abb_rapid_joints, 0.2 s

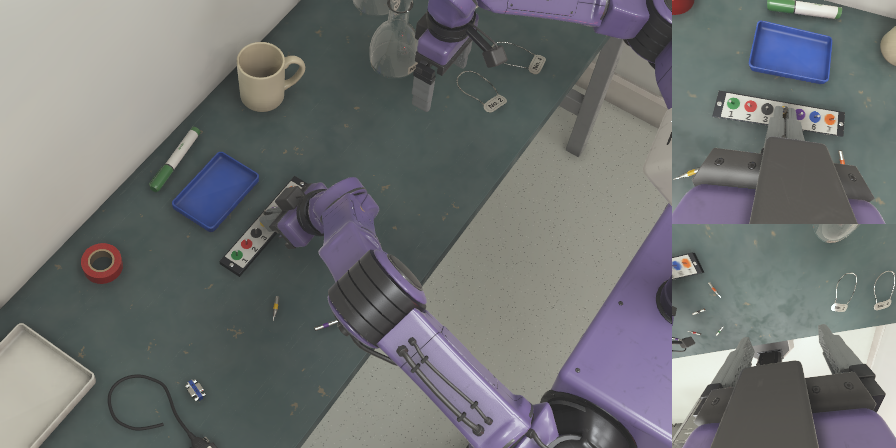R joints 87 50 110 95 38 137 172, 525 -250 195, 0 0 -100, 0 -100 0, 94. L joints 115 -2 36 84 -96 -42 113, 644 25 31, 65 0 -76, 0 -100 0, 6. Torso joints 691. Camera 67 748 1546, 28 -44 -86, -82 -57 3
T_ROB_R: MoveAbsJ [86.6,50.4,109.9,95.2,37.6,137.0,172.5], vmax, fine, tool0;
T_ROB_R: g_MoveTo 94.0;
T_ROB_L: MoveAbsJ [115.2,-2.0,35.6,83.6,-95.7,-42.4,112.8], vmax, fine, tool0;
T_ROB_L: g_MoveTo 5.8;
Set_torso [690.6];

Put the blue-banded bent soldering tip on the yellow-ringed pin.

T_ROB_R: MoveAbsJ [86.6,50.4,109.9,95.3,37.6,137.1,172.5], vmax, fine, tool0;
T_ROB_L: MoveAbsJ [115.2,-2.0,35.5,83.6,-95.9,-42.4,113.1], vmax, fine, tool0;
T_ROB_L: g_MoveTo 20.8;
